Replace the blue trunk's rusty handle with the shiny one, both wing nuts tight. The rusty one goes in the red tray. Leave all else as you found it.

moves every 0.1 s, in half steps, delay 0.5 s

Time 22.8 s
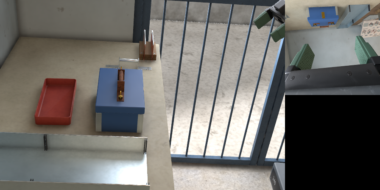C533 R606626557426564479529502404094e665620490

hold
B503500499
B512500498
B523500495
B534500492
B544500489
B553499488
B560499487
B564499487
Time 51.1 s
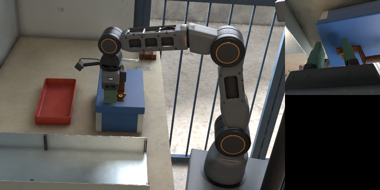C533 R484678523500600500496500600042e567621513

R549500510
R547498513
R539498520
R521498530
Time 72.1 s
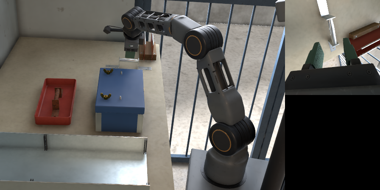C533 R497686628496590543499456590046e555633544

R500530514500500500460
R498520510500500500460
R500512506500500500460
R500506503501500501460
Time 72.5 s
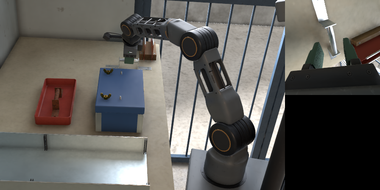C533 R496695633496590543500457590046e553636548

R500502500500500500465
hold
hold
R500500500
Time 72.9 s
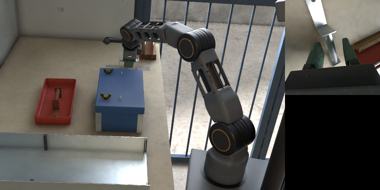C533 R496701636496590543500457590039e551639551

hold
hold
R500494500
R500486500
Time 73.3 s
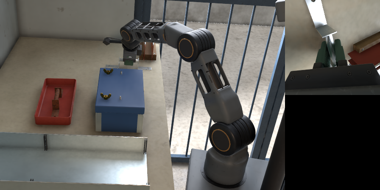C533 R496701636496590543500457590014e551639551

R500470500
R500456500
R500436500
R500422500
R500410500
R499406499500498500500
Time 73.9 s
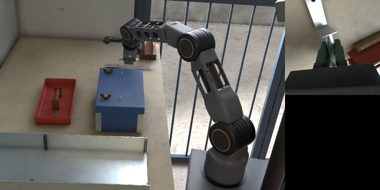C533 R496700636496590543500457590014e551639551

R499408487500494500500
R496418473497488497500
R496436450493476496500
R494458431490466496500
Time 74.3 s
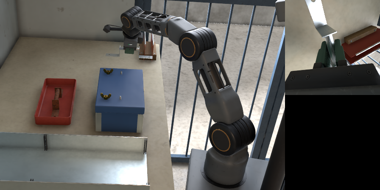C533 R496686636496590543500457590014e552638550

R494478408490454496500
R491492391490446496500
R491498383490442496500
R493500381492442497500
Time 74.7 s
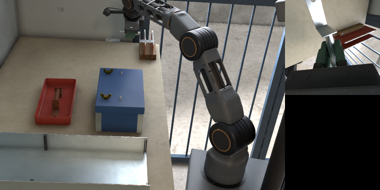C533 R496667631494591542493458591014e553636548

R491502380492440500500
R491500380493440501500
R491500380494440503500
R491502380497440506500
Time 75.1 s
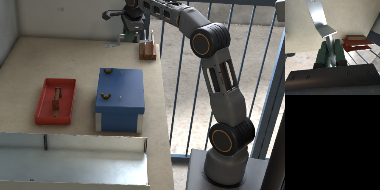C533 R494663611485594532460465585014e560628537

R491502383500440508500
R493504387501440510500
R493510404501444510500
R494516422503450511500
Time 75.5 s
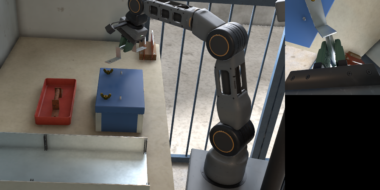C533 R492663585474595518427468561014e569622524

R493520448501460510500
R497520469500472508500
R499518487500484506500
R500510497
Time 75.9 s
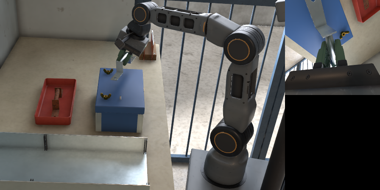C533 R491664561463593505410463524014e580620514

R500504500501498501500
hold
R500500500500500500500
hold
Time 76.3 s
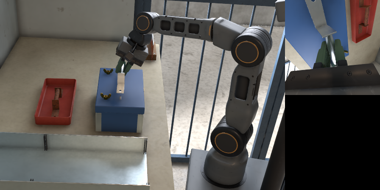C533 R490669551457590495410457499014e584619511

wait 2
R500506500
R500514500501500501500
R500514500
R500512500
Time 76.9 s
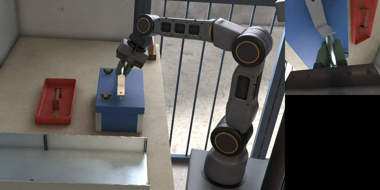C533 R490670551457590495410456497014e585619511

R500510500
R500510500
R500510500
R500510500
R500506500
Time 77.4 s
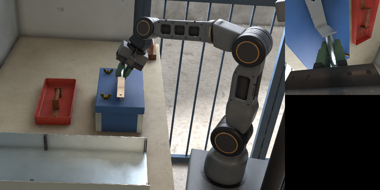C533 R490672551456590495410456497014e585619511

R500502500
hold
hold
R500500500500500500524
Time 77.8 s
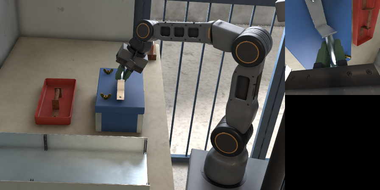C533 R490675551456590495410456497014e585619511

hold
hold
hold
hold
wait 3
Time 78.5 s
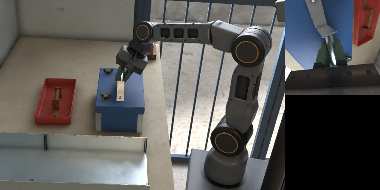C533 R490676551456590496410456497014e584619511

R500498500
R504492501
R508484500499502499500
R511470503493514496500
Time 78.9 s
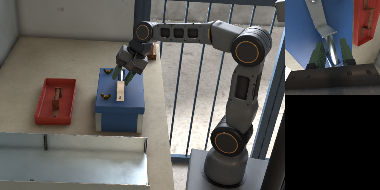C533 R490675551456590496410456497038e584619511

R510458507489528491496
R497460520480550483500
R483470534473572476500
R466486551472588471500
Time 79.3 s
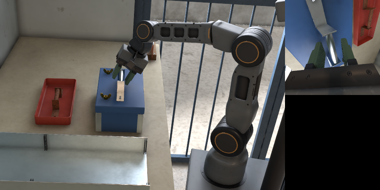C533 R490674551456590495410456497038e585619511

R457496562475596469500
R454508565479602470500
R457516559485604470500
R470522544490598473500
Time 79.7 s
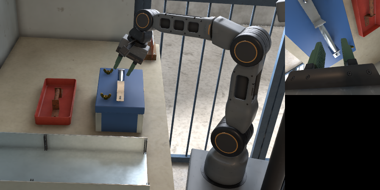C533 R491666554464593496410466528038e583619512

R480528528495586477500
R491524514497564483500
R497518506500540489500
R501510501501518496500
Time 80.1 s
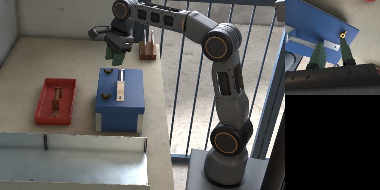C533 R482666566483599499449493586034e565623523

R501502499501506499500
hold
hold
R500506500
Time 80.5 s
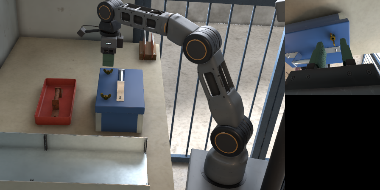C533 R478671572499600499502501600034e553629530

R500514500
R499522501
R500528500
R500530500
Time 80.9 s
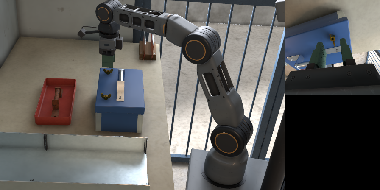C533 R479672571500600500507500600034e552629530

R500528500499500501466
R500520500
R500512500
hold
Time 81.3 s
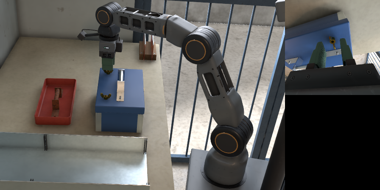C533 R478675572500600500507500600034e552629530

R500502500
hold
hold
hold
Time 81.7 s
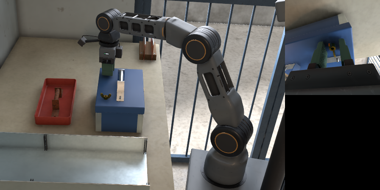C533 R478680572500600500507500600025e552629530

hold
R500496500
R500490500500496500500
R503478500500486500500
R507470499500476500500
R520472500500466500500
R533482502500460500500
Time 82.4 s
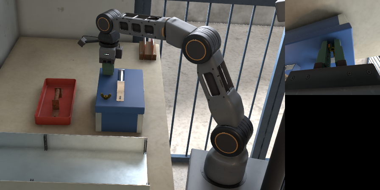C533 R478681572499600500507500600013e552629530

R542492503500458500500
R544498502500462500500
R537500500500472500500
R523500500500482500500
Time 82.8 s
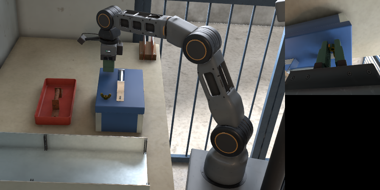C533 R479677571500600500497500600013e553629530

R511500500501490499500
hold
R500500500
hold
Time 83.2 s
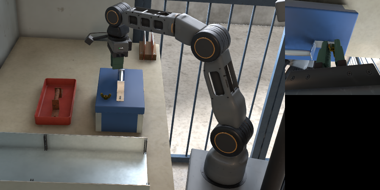C533 R487674572500600500468500595013e559625527

hold
hold
R500510500
R500518500499498501500
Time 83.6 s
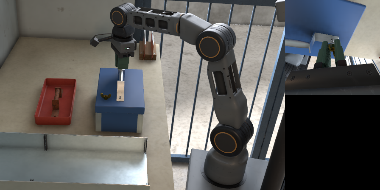C533 R491674572500600500459500591013e562624526

R500516500499488501500
R500510500500478500500
R500508500500470500500
R500506500500466500500
R500506500500468500500
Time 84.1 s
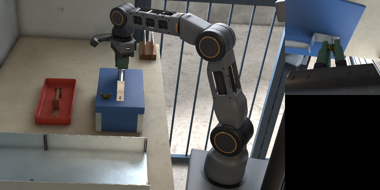C533 R491675572500600500460500591013e562624526

R500506500500472500500
R500504500500484500500
R500500500500494500500
hold
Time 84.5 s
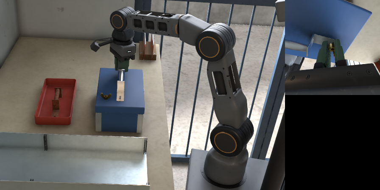C533 R490678572500600500447500585013e561624526

hold
R500502500500548500500
R500502500500596500500
R500502500499616499500
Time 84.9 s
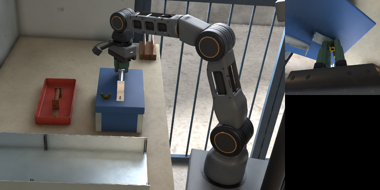C533 R490679572500600500432500573013e561624526

R500502500499614499528
R500502500499572499500
R500502500500526500500
R500502500500504500500
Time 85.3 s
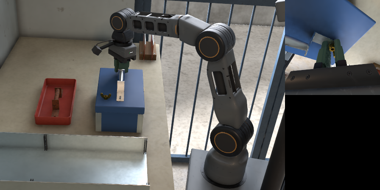C533 R490679572500600500442500581013e561624526

R500502500
hold
hold
hold
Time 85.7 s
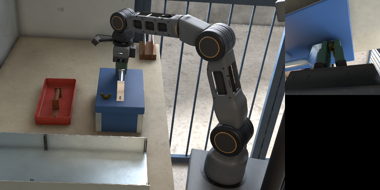C533 R490679572500600500511500599013e561624526

hold
hold
R484490513
R469482525501500499500
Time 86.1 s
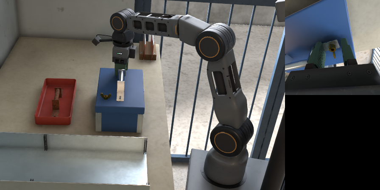C533 R490680572499600500513500599041e561624526

R463488528501498499500
R464496524500496500500
R481500530500496500500
R501502538500496500500
R515500536500494500500
